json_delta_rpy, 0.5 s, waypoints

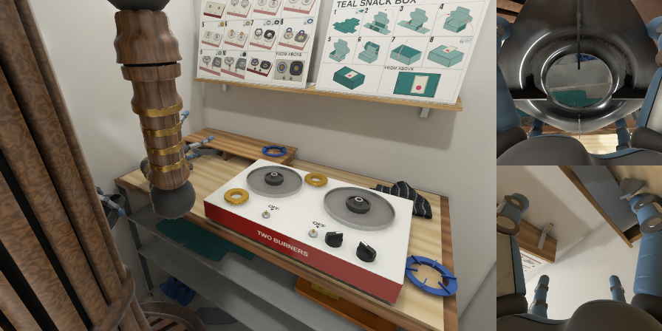R 708 -59 932, 96 -26 10, 26 97 -1, 195, tips 0 -110 179, 109 0 179, 0 110 178, -110 0 179. L 220 166 805, 14 -10 -98, -17 98 -13, 195, tips 0 126 167, 127 0 167, 0 -127 167, -127 0 167. Base. Camera -374 -473 1362, 88 11 -47, 12 -99 -1

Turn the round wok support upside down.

{"right": {"position": {"x": -7.9, "y": 7.6, "z": 1.2}, "rotation": {"roll": 0.3, "pitch": -0.6, "yaw": 0.0}, "thumb": {"thumb_x": 0.0, "thumb_y": 0.1, "thumb_z": 0.8}, "index": {"index_x": -1.9, "index_y": 0.5, "index_z": 0.9}, "middle": {"middle_x": -0.1, "middle_y": -0.1, "middle_z": 0.1}, "ring": {"ring_x": 0.5, "ring_y": 0.0, "ring_z": -0.8}}, "left": {"position": {"x": -0.2, "y": 0.0, "z": 1.0}, "rotation": {"roll": 0.1, "pitch": 0.0, "yaw": 0.0}, "thumb": {"thumb_x": -6.0, "thumb_y": -41.0, "thumb_z": 11.0}, "index": {"index_x": -66.5, "index_y": -0.8, "index_z": 13.0}, "middle": {"middle_x": 1.0, "middle_y": 64.0, "middle_z": 13.0}, "ring": {"ring_x": 63.0, "ring_y": -0.8, "ring_z": 12.0}}, "base": {"forward": -0.1, "left": -0.1, "turn_left": 0.0}}
